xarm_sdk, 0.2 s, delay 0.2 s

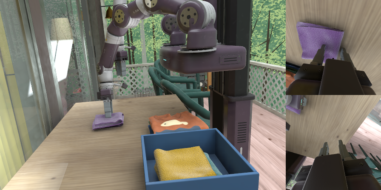R 340 -276 183, -1 1 -100, 57 -82 -1, 35. L 411 -67 23, 0 23 -97, -4 -97 -23, 52. Base. Camera 300 941 373, -6 -96 -26, -99 8 -8
right.set_servo_cartesian([340.0, -275.6, 183.0, -179.5, 0.1, 34.8])
right.set_gripper_position(316)
left.set_servo_cartesian([411.1, -66.6, 23.0, -166.6, 0.5, -2.4])
left.set_gripper_position(469)
base.move(0.0, 0.0, 0.0)

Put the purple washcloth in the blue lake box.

right.set_servo_cartesian([340.2, -275.5, 183.0, -179.5, 0.2, 34.8])
left.set_servo_cartesian([411.5, -63.5, 21.1, -166.5, 0.5, -2.4])
left.set_gripper_position(352)
base.move(0.1, 0.1, 0.0)
